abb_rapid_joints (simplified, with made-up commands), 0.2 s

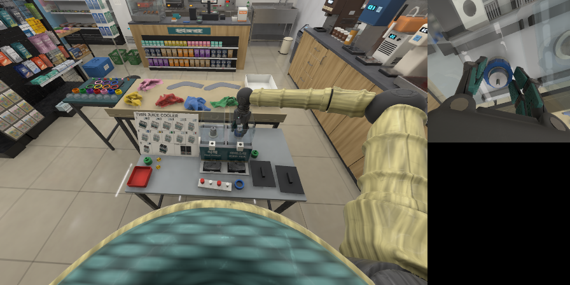R joints 96 40 72 102 -89 -75 -80, 743 -138 223, 0 0 -100, 62 79 0, 56. Torso joints 722. Base. Head 1 50. Camera 127 1 847, 64 2 -77, 3 -100 0
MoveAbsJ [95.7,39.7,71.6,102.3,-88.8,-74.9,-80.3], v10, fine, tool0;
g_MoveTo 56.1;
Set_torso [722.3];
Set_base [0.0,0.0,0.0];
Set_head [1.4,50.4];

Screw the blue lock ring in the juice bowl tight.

MoveAbsJ [96.0,39.6,71.3,102.0,-88.3,-74.7,-55.6], v10, fine, tool0;
g_MoveTo 46.1;
Set_torso [719.9];
